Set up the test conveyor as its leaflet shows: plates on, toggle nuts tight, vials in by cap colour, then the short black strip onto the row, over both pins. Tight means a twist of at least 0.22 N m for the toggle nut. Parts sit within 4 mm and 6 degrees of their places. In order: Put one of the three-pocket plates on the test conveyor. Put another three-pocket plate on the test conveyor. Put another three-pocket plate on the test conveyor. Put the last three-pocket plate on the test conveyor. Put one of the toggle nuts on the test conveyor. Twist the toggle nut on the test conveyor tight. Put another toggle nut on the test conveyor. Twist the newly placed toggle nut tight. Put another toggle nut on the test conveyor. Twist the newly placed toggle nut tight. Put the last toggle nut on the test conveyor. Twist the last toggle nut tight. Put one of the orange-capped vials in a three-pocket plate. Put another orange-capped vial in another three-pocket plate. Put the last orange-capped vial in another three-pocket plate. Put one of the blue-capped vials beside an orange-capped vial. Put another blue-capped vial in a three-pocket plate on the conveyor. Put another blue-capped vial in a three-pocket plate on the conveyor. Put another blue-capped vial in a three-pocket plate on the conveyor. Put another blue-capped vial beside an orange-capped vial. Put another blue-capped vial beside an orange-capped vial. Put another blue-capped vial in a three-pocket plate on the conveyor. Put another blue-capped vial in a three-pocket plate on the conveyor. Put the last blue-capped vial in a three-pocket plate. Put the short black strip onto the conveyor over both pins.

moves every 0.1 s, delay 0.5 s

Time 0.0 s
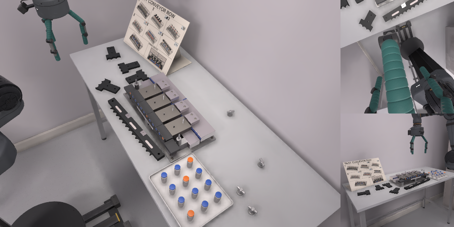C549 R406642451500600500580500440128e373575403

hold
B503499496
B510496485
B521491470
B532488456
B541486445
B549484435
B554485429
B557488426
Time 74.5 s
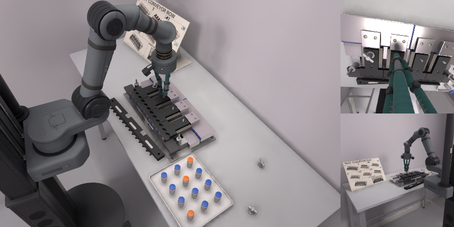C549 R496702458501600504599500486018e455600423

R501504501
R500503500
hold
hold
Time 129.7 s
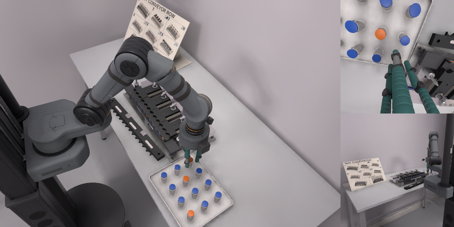C549 R522719381500600500400500498037e478608390

hold
hold
hold
hold
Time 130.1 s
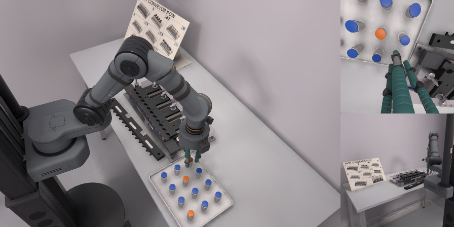C549 R522719381500600500400500498026e478608391

R499483501
R498465503
R494451509
R488446516
R482448526
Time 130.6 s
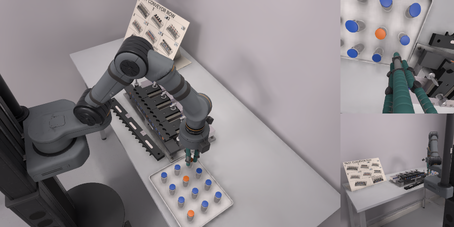C549 R522719381500600500400500498021e478608391

R476455535
R471464542
R467472546
R465480550
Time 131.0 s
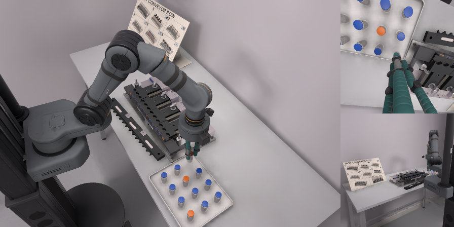C549 R520703384501600499400501498021e466601394

R464487551
R463493552
R463497553
R462501553
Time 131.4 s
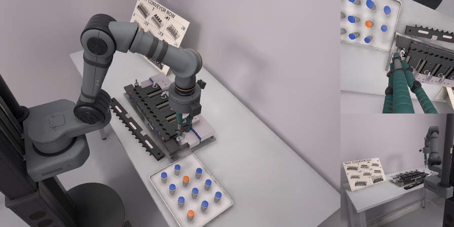C549 R510685399501600499400501498021e450596403

R462505552
R464508551
R464511551
R465514550
